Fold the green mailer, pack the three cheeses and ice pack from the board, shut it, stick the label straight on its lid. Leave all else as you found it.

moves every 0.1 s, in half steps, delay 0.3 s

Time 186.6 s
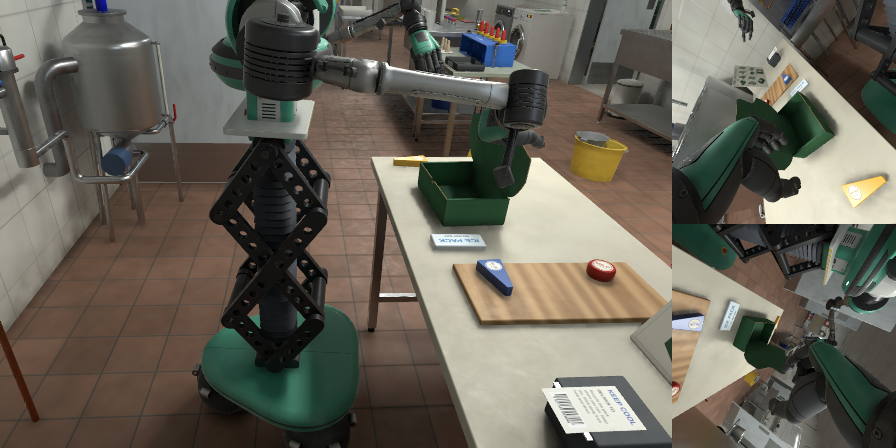C529 R590563457580534550443517580028t515517624i515577625m507543574r490540566l478540559e486530417 L571578624524597503485501599052t515487624i521420625m504420625r488419621l473418610e485562664

R590438562569544510500
R583460549571544523500
R576486540569544537500
R566514533565542548500
R554536524554538554500
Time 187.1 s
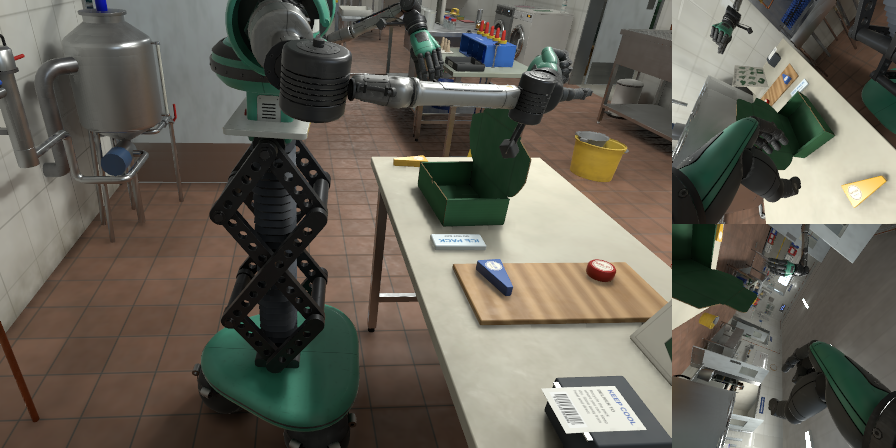C529 R616544476595511530475467591028t515517624i515577625m507543574r490540566l478540559e498539421 L572578624524597503485501599052t515487624i521420625m504420625r488419621l473418610e485562664

R544554511537536555500
R532560498517534552500e521540524
R519562485499530551500e519532521
R507562480485520549500e517526519
R492562483478510550500e517524519
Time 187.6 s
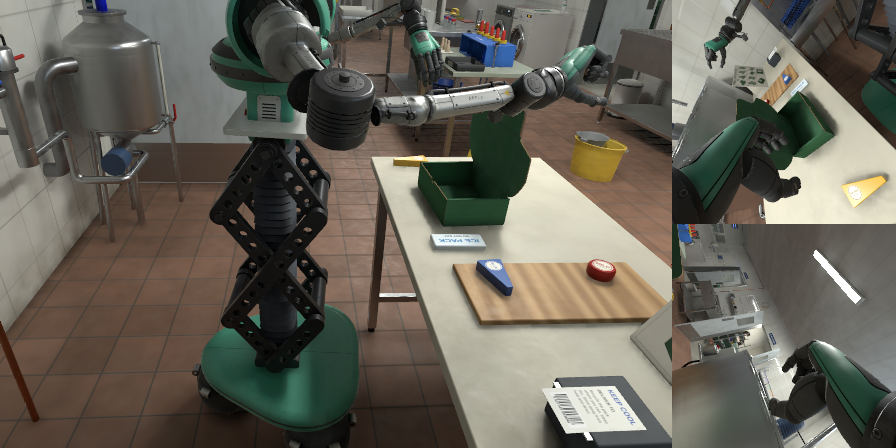C529 R630552481589544508528431566028t515517624i515577625m507543574r490540566l478540559e505550427 L572578624524597503485501599052t515487624i521420625m504420625r488419621l473418610e485562664

R477556490475500550500e516520518
R462552499477490548500e516516518
R451546508478480547500e515516516
R441538515481472545500e515514516
R436532519485466542500e515514516
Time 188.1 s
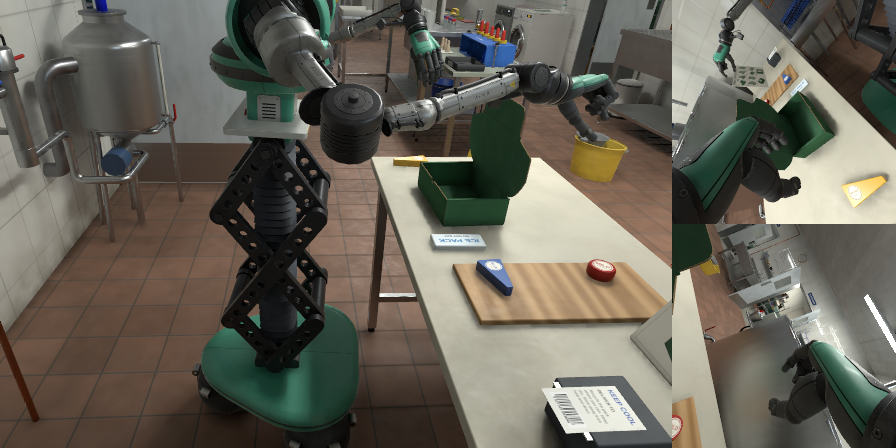C529 R628569477562578489560462570028t515517624i515577625m507543574r490540566l478540559e509556431 L572578624524597503485501599052t515487624i521420625m504420625r488419621l473418610e485562664

R435520520488462537500e513512517
R433514518490460533500e512512516
R433508518494460528500e511510514
R438502515497460525500e510510513
R444496513499462521500e510508513
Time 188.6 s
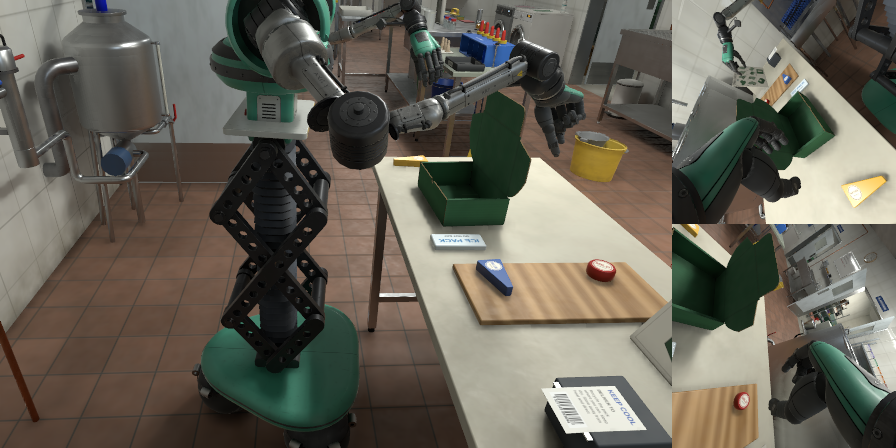C529 R611578481534593491545493589028t515517624i515577625m507543574r490540566l478540559e512559435 L572578624524597503485501599052t515487624i521420625m504420625r488419621l473418610e485562664

R451496508498464517500e509506511
R456494506500468513500e507506510
R465494504501474512500e506504508
R473496501502480509500e505504506
R481496502499486506500e504502505
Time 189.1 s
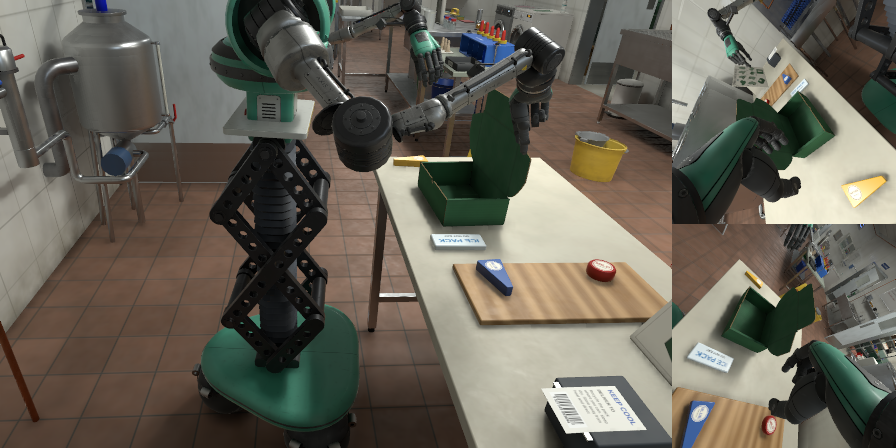C529 R595578485519598497512501599028t515517624i515577625m507543574r490540566l478540559e514561438 L572578624524597503485501599052t515487624i521420625m504420625r488419621l473418610e485562664

R488498501500492503500
hold
hold
hold
hold
